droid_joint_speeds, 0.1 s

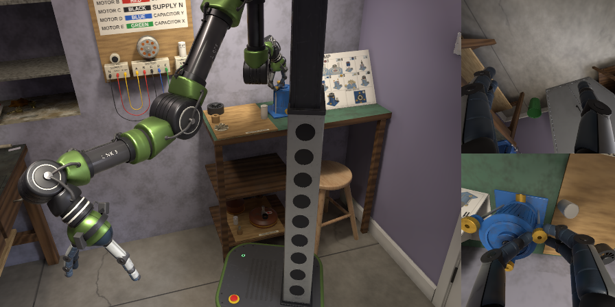R joints 91 -7 107 -28 -71 -127, 33 -611 162, 5 -5 -100, 77 64 0, 16, tips 0 -17 144, 12 16 146, -12 17 146. L joints 60 33 62 -37 -112 -69, 298 724 208, 0 0 -100, -100 0 0, 126, tips 0 75 145, 12 -74 147, -12 -74 147. Torso joints 817. Base. Camera -110 1235 806, 19 -85 -49, -98 -19 -5

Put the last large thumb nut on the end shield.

[0.00, 0.00, 0.01, 0.00, 0.00, 0.00, 0.99, 0.000, 0.000, 0.000, 0.000, 0.000, 0.000, 0.000, 0.000, 0.000, 0.00, 0.01, -0.01, 0.00, 0.00, 0.00, 0.00, 0.000, 0.000, 0.000, 0.000, 0.000, 0.000, 0.000, 0.000, 0.000, 0.000, 0.000, 0.000, 0.00]
